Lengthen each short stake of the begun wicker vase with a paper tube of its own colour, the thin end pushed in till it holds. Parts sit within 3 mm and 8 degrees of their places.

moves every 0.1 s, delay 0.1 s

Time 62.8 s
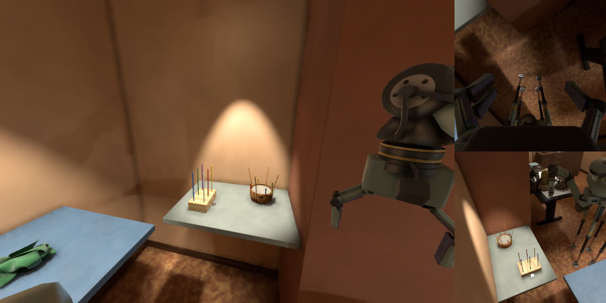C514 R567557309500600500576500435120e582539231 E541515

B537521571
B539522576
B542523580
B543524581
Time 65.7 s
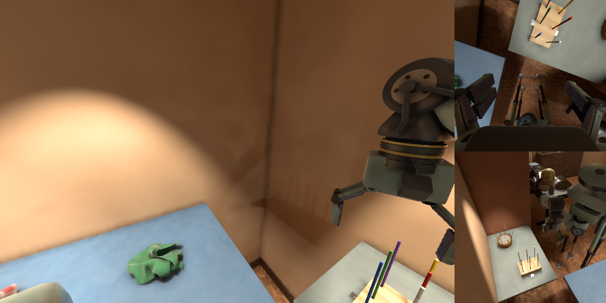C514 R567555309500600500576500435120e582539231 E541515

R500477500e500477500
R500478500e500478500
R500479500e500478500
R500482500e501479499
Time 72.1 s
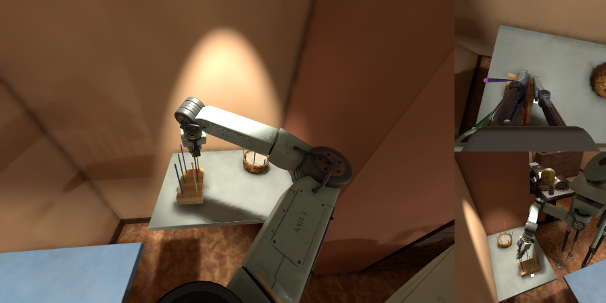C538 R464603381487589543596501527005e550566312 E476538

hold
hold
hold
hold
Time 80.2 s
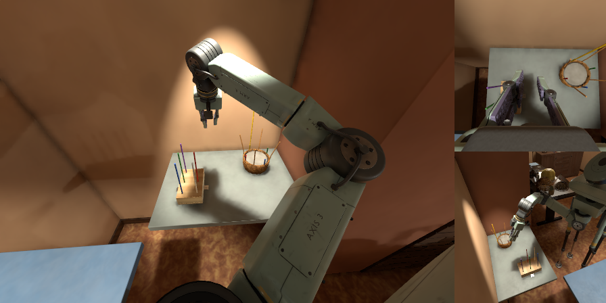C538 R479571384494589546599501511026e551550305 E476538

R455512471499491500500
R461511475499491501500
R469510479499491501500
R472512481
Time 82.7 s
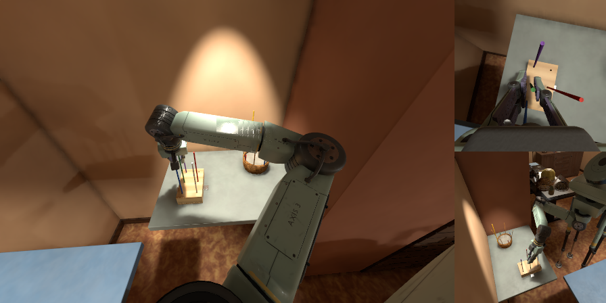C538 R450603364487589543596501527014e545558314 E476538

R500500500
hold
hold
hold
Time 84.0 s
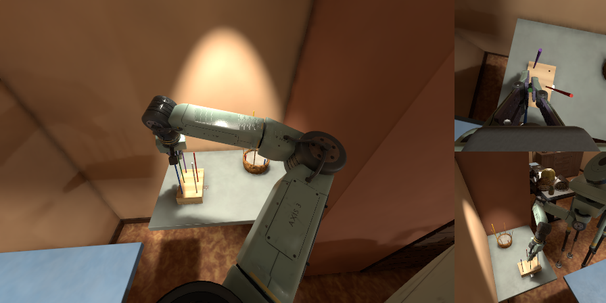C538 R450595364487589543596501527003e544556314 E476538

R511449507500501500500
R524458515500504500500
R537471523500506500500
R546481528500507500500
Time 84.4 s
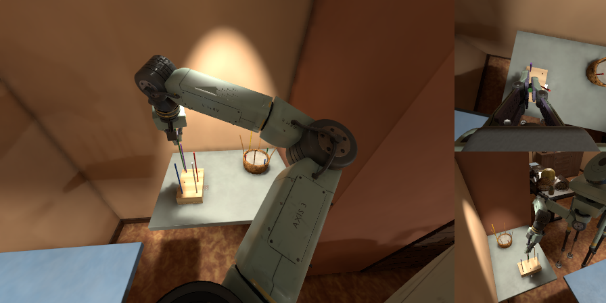C538 R457574368488589543597501524003e545548310 E476538

R549484529501506500500
R550485527501506500500
R550486524501507500500
R552488522500509500500
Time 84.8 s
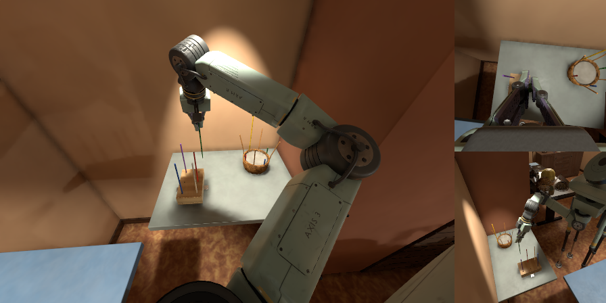C538 R474568379491589544599502517003e550549306 E476538

R553489522500510500500
R554490521500510499500
R554490521501509499500
R552490520501508500500
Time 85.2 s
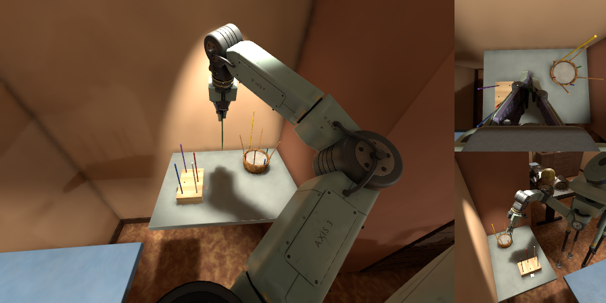C538 R496563388496589545600502504003e554549301 E476538

R552490520501508500500
R554490521500508499500
R554490521500508499500
R553490520500508500500
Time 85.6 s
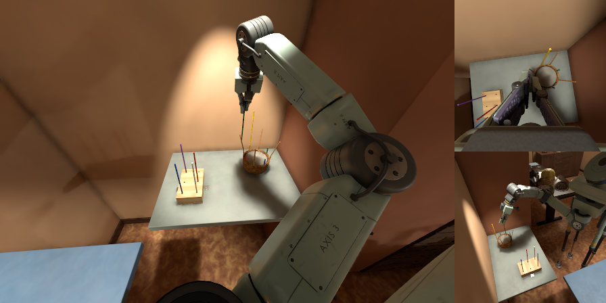C538 R518559396501589545600502493003e555548299 E476538

R553491520501508500500
R550494519501508499500
R545500518501509499500
R534517514
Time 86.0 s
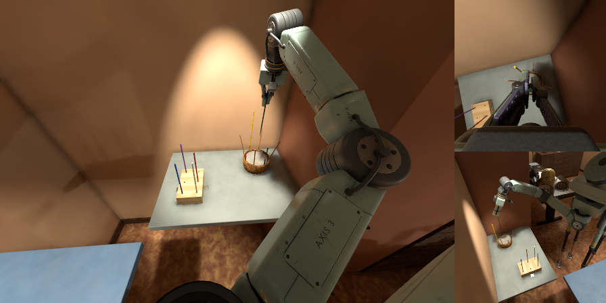C538 R540556404506589544598503482003e553546301 E476538

R524532510
R513536506
R504529502
R499516500
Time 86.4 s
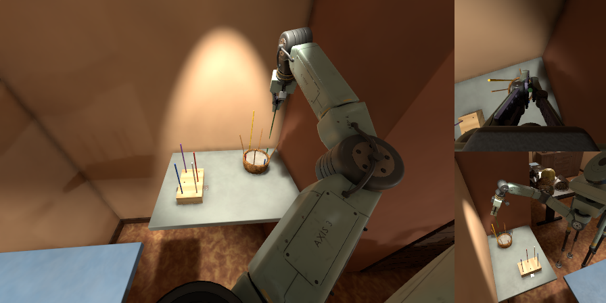C538 R551567409509589545597502477003e557553300 E476538

hold
hold
R500500500
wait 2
R501508500
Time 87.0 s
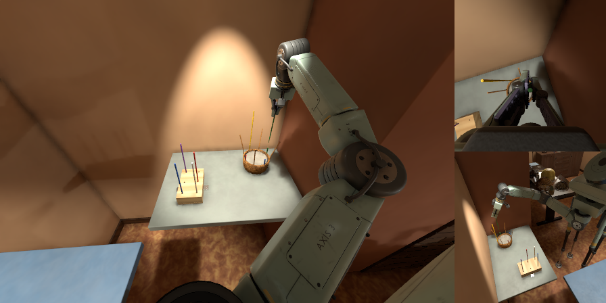C538 R551570409509589545597502477003e557554300 E476538

R501515500
R501519500
R500518500
R501516500
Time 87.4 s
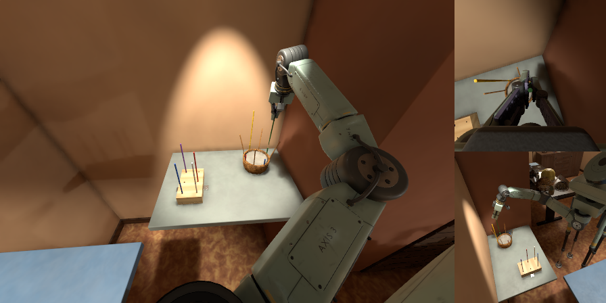C538 R551576409509589545597502477003e560557299 E476538

R501513500
R500511500e503508501
R499510500e503508500
R500509500e503507499
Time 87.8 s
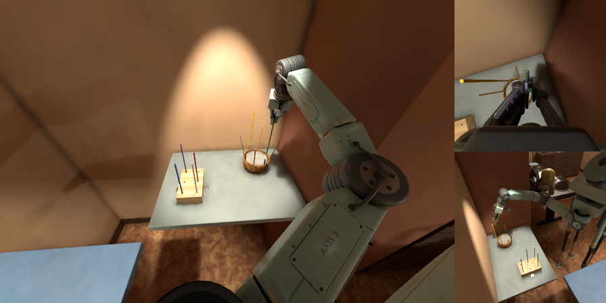C538 R551581409509589545597502477003e561561299 E476538

R500507500
R500506500
R500507500
hold
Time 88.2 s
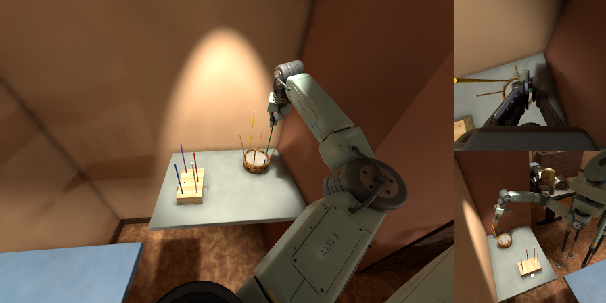C538 R551583409509589545597502477003e562562299 E476538

hold
R501503501
R501500501
R500499501
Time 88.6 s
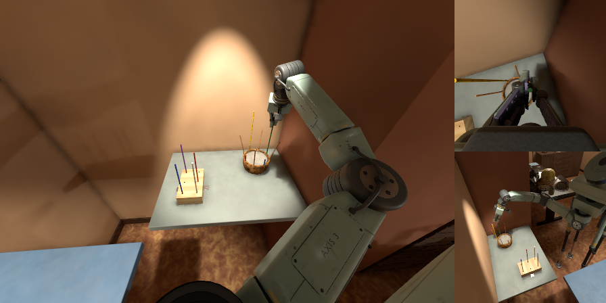C538 R551583409509589545597502477003e562562298 E476538

R500499500
hold
hold
R500499500500500500520
hold
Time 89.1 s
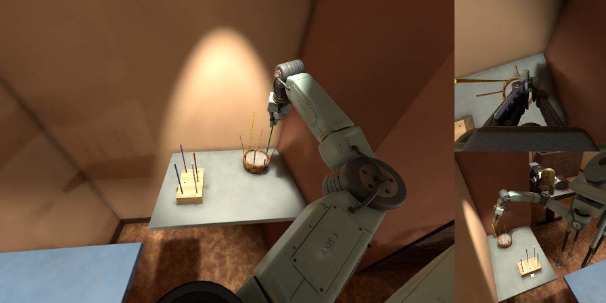C538 R551583409509589545597502477003e562562299 E476538

hold
hold
hold
hold
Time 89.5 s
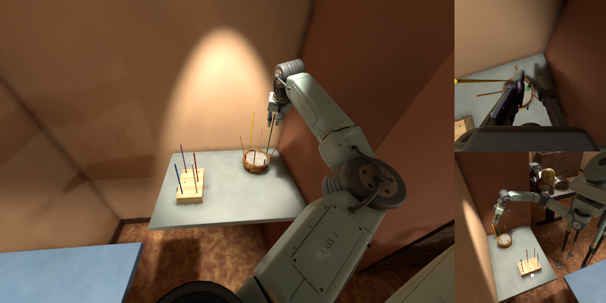C538 R551583409509589545597502477026e561561299 E476538

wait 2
R500491500
R500479500
R499463499
R496455497
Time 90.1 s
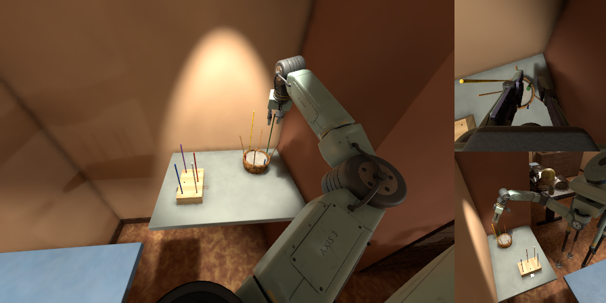C538 R551579409508589545597502477026e560559299 E476538

R482460491500497500500
R466472484500494499500
R455486478500492499500
R452496476500492500500
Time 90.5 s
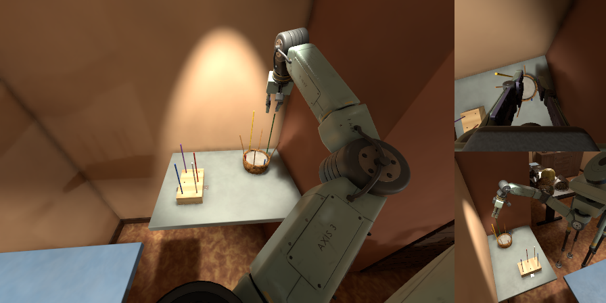C538 R544564405507589545598502481026e557551299 E476538

R450502475499492501500
R450505475499492500500
R450508476499492500500e503505499
R451510476500491500500
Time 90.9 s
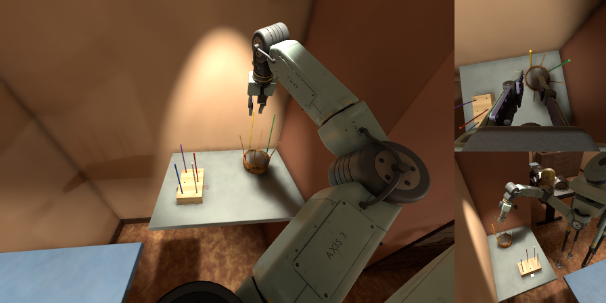C538 R522563394502589546600501494026e559551296 E476538

R450513476499490501500
R451514476499489501500
R451515476499490501500
R452515476500491500500
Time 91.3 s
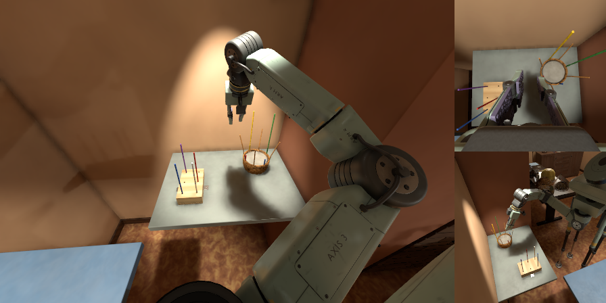C538 R504567385497589546600501506026e560553296 E476538

R451516476499491500500
R452516476499490501500
R458514479499491501500
R465512483500492500500
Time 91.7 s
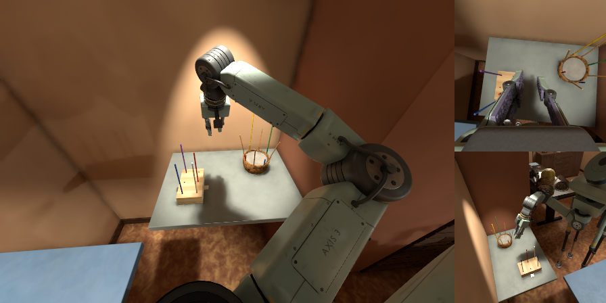C538 R482575374490589544598501520026e557554300 E476538

R467514484500494500500
R470516485
R475515488
R481513491
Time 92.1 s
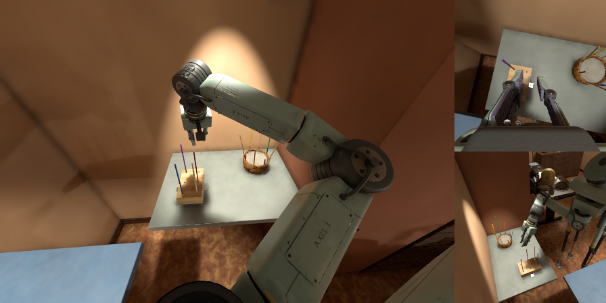C538 R470580368487589544596501526026e555554303 E476538

R489508494
hold
R500500500
hold
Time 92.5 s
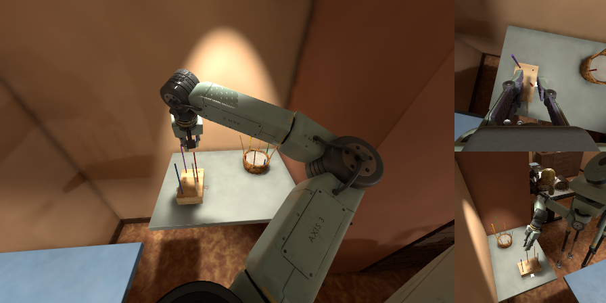C538 R465583366487589544596501526026e553554305 E476538

hold
hold
R500507500
R500515499
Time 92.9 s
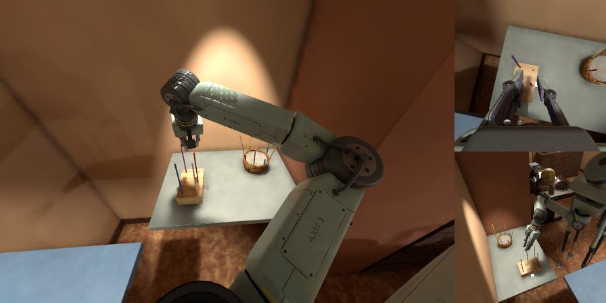C538 R465583366487589544596501526026e553554305 E476538

R500524499
R500528499
R500530499
R500529499499500501488
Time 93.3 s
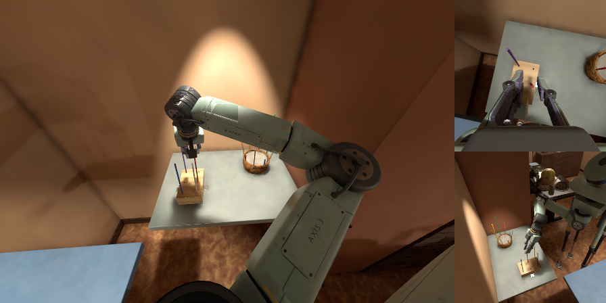C538 R465593365487589544596501526026e554558306 E476538

R500524500
R501518500500500500500
R500511500
hold
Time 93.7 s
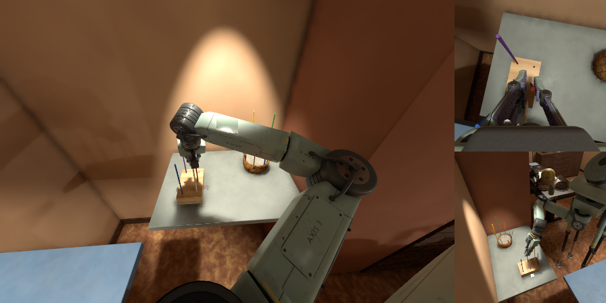C538 R465603365487589543596502526014e556563306 E476538

hold
R500500500500500500486
hold
hold
hold
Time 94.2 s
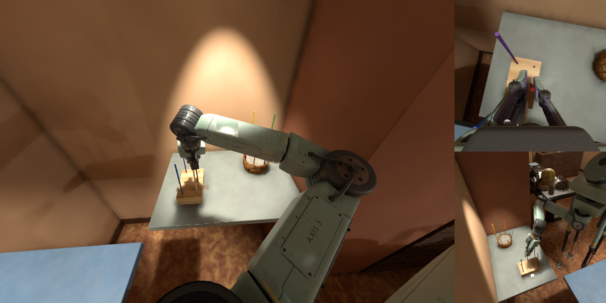C538 R465603365487589543596502527008e556563306 E476538

hold
hold
hold
hold
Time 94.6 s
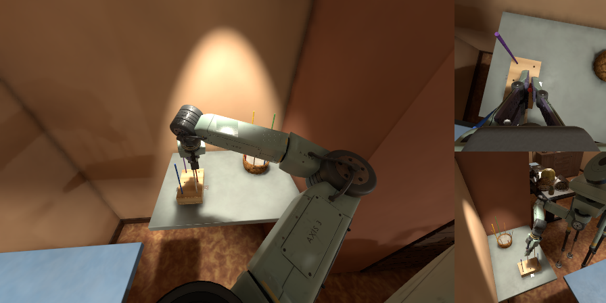C538 R465603365487589543596501527004e556563306 E476538

hold
hold
R500488500
R500476500
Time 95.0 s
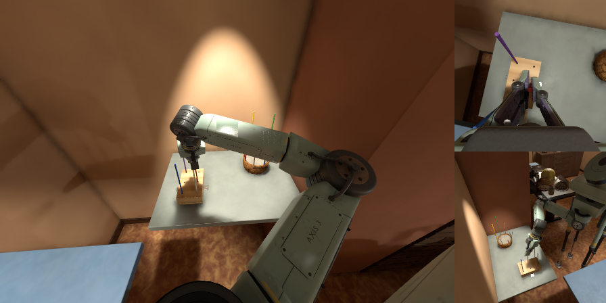C538 R465603365487589543596501527003e556563306 E476538

R500463500
R501456500
R505449503
R512448506500501500500
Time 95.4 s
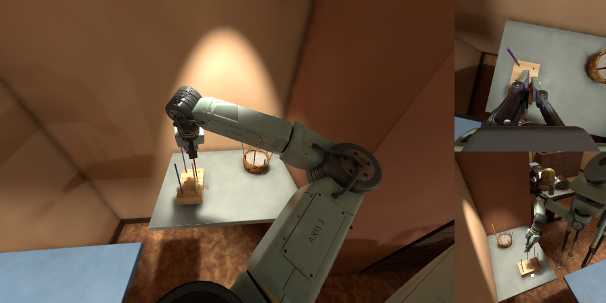C538 R465587365487589543596502527003e554555305 E476538

R524455513500506500500
R536464519500511500500
R544470523500513500500
R546473523500513499500
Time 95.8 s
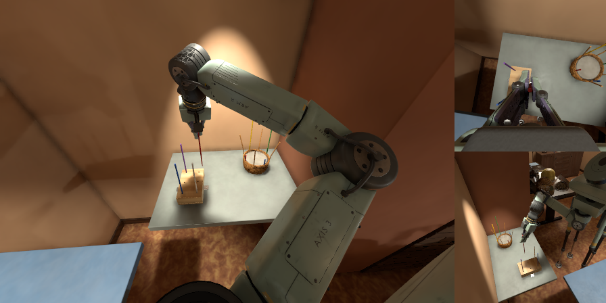C538 R476569371490589544599502517003e554548301 E476538

R549474525501513499500
R548477525501513499500
R551481527501513500500
R551484527500514500500
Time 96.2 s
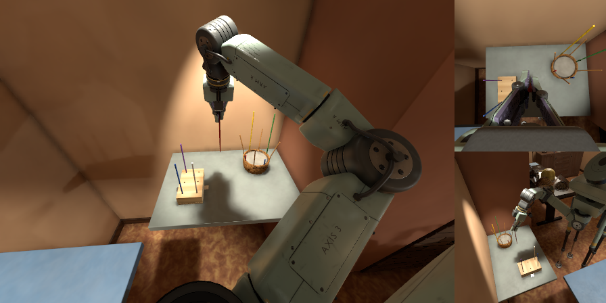C538 R494560380498589545600502501003e555545298 E476538

R550490526501515499500
R546498523501516499500
R537516519501511499500
R526532514
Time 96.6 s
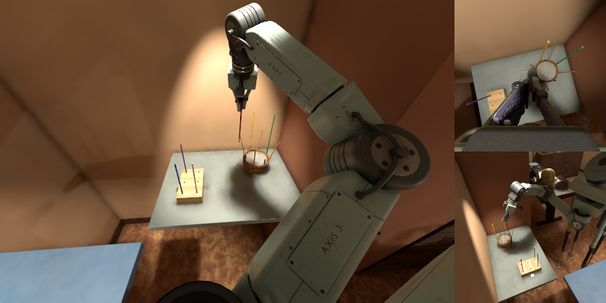C538 R514556391507589544598502481003e554543297 E476538

R514537508e513523500
R505530502
R500517500
hold
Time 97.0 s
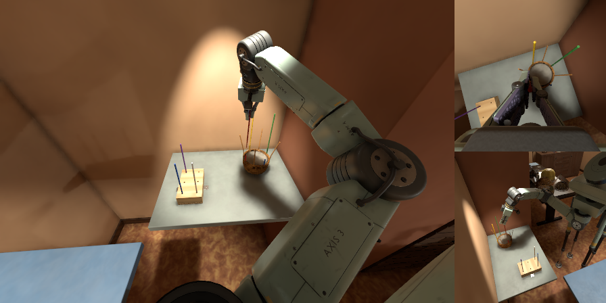C538 R521568394509589545597501477003e559551297 E476538

hold
hold
hold
R500507500
R500515500
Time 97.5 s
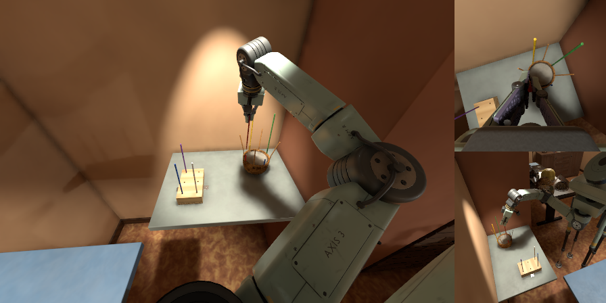C538 R521570394509589545597501477003e559551297 E476538

R500520500
R500519500
R501515500
R501512500
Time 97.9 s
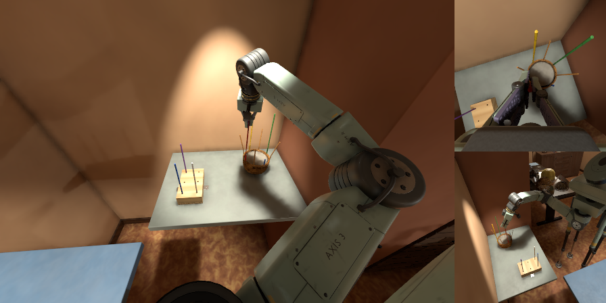C538 R521577394509589545597501477003e561555296 E476538

R500511500
R499510500
R500509500
R500507500
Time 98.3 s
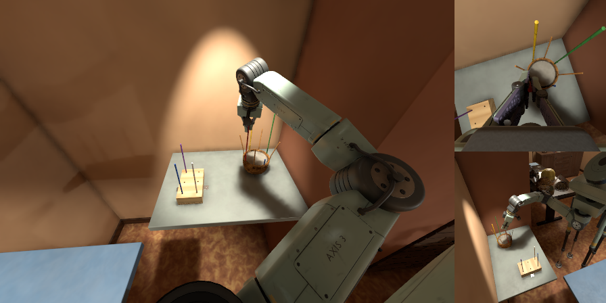C538 R521582394509589545597501477003e562557296 E476538

R500506500
R500505500
R500506500
R500504500
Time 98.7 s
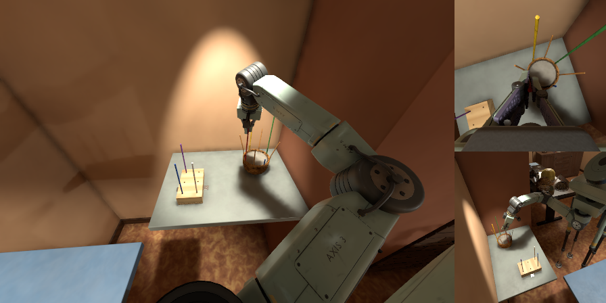C538 R521583394509589545597501477003e563558296 E476538

R500501500
R500498500
hold
hold
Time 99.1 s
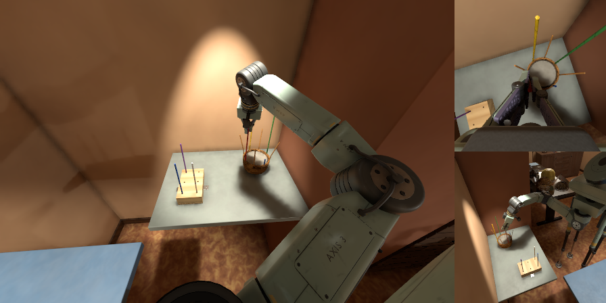C538 R521583394509589545597501477003e562558295 E476538

hold
R500498500500501500520
hold
hold
hold
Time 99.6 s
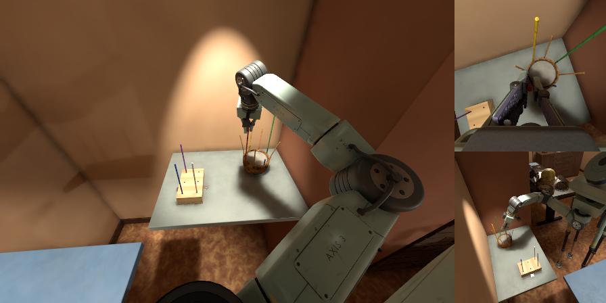C538 R521582394510589545597501476012e562557296 E476538

hold
hold
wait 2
R500490500
R500478499
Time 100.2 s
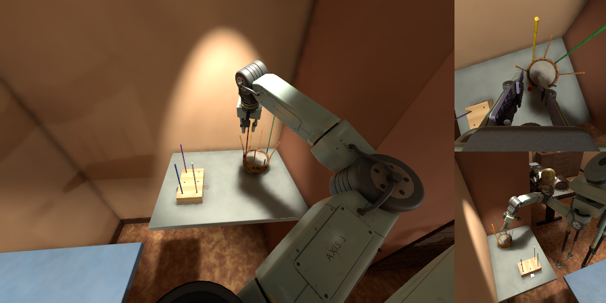C538 R521582394510589545597501476026e562557296 E476538

R499463499
R495456497500499500500
R482461489500496500500
R468473480500493500500
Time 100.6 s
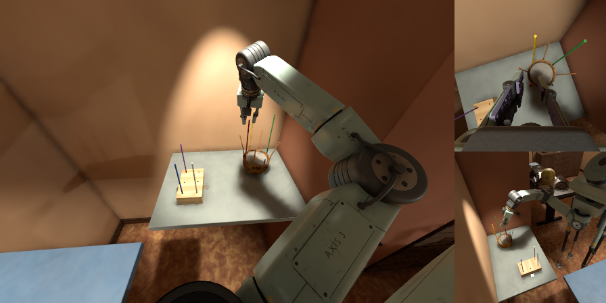C538 R520569394509589545597501477026e559551296 E476538

R458489473500492500500
R456501472500492500500
R456508472499490500500
R458511473499488500500
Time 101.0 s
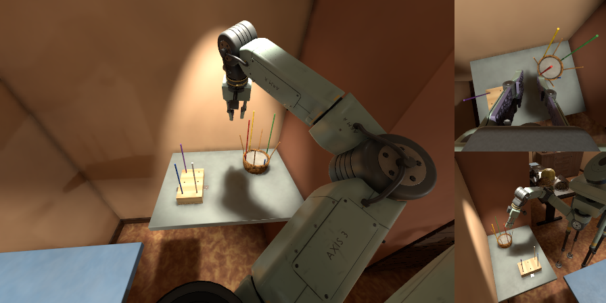C538 R503563383504589546599501489026e557547296 E476538

R457513472499488501500
R456515471500489501500
R455515471500489500500
R454515471499489500500
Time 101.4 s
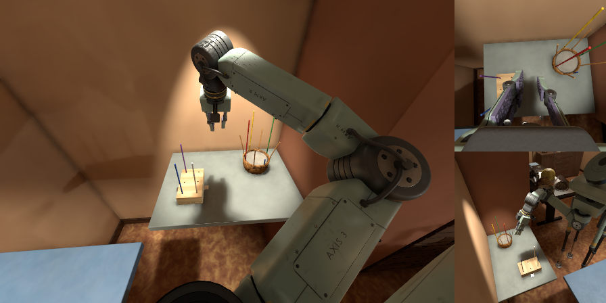C538 R487568372497589546600501503026e557548297 E476538

R455514471499489501500
R456514471499489501500
R462512475499490500500
R469511480499491500500
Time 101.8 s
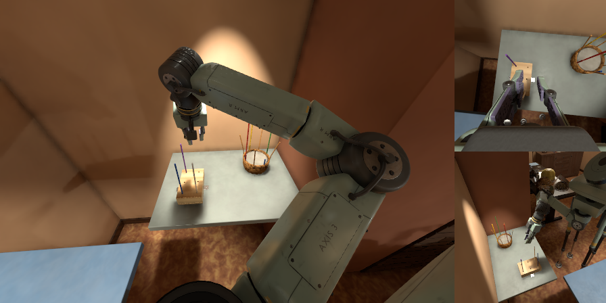C538 R467574359490589544598501520026e553548302 E476538

R472513482500494501500
R474515483
R476515485
R481513488
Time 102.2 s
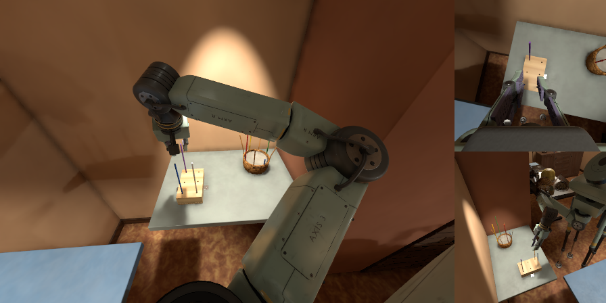C538 R456579352486589544596502527026e550548305 E476538

R489508493
hold
hold
hold
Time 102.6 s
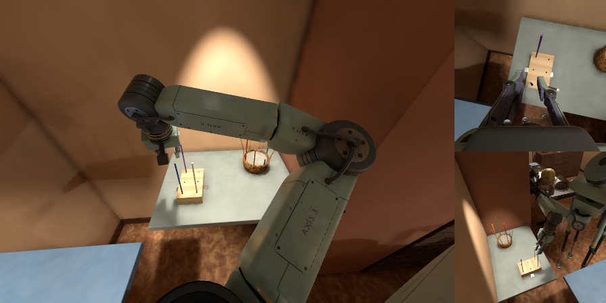C538 R451583349486589543596502527026e547547307 E476538

hold
R500507500
R500516500
R500524500500500499500
R500528501
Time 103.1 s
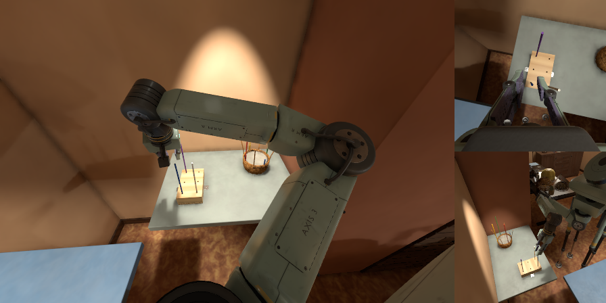C538 R451586349486589543596502527026e547548308 E476538

R499530500
R500529500500500500488
R500525500e503513504
R500519500
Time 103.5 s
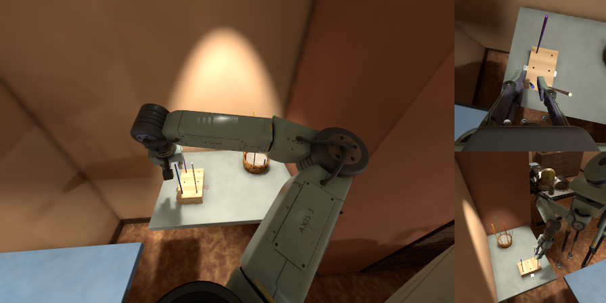C538 R451599349487589543596501527025e548554310 E476538

R500511499
hold
R500500500
R500500500500500500486
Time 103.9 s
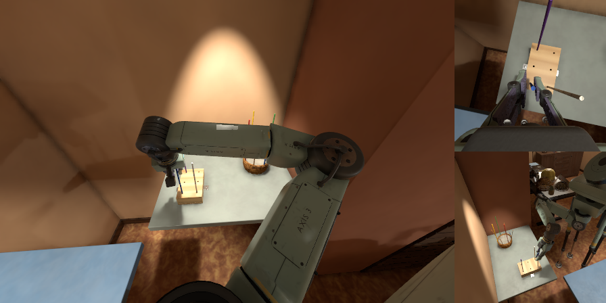C538 R451603349487589543596501527014e549555310 E476538

hold
hold
hold
hold
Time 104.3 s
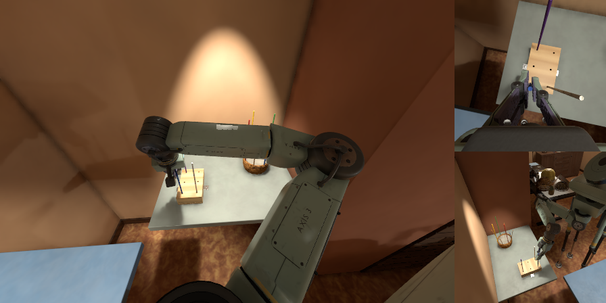C538 R451603349487589543596501527005e549555310 E476538

hold
hold
hold
hold
